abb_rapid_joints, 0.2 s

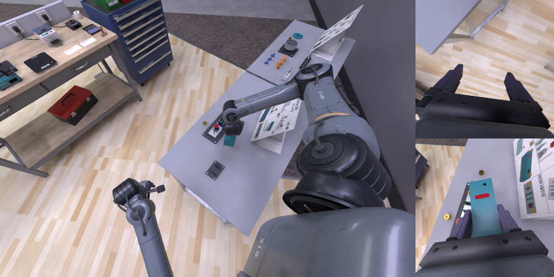R joints 32 76 -70 108 -70 -64 17, 326 -559 159, 18 -64 -74, -97 -26 0, 56. L joints 15 -9 -32 84 16 -101 51, 464 -9 147, -1 -5 -100, -56 83 -3, 94. Torso joints 633. Base. Camera 193 -55 897, 24 -40 -88, -86 -52 0
T_ROB_R: MoveAbsJ [32.5,75.7,-70.3,108.3,-70.1,-63.6,17.5], vmax, fine, tool0;
T_ROB_R: g_MoveTo 55.7;
T_ROB_L: MoveAbsJ [15.5,-9.1,-31.5,83.9,15.6,-101.2,51.4], vmax, fine, tool0;
T_ROB_L: g_MoveTo 94.0;
Set_torso [632.7];
Set_base [0.0,0.0,0.0];

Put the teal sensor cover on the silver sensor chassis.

T_ROB_R: MoveAbsJ [34.8,72.0,-67.4,102.8,-79.9,-61.3,24.2], vmax, fine, tool0;
T_ROB_R: g_MoveTo 45.7;
T_ROB_L: MoveAbsJ [15.4,-9.2,-31.5,83.9,15.6,-101.2,51.4], vmax, fine, tool0;
Set_base [-0.1,0.2,0.0];
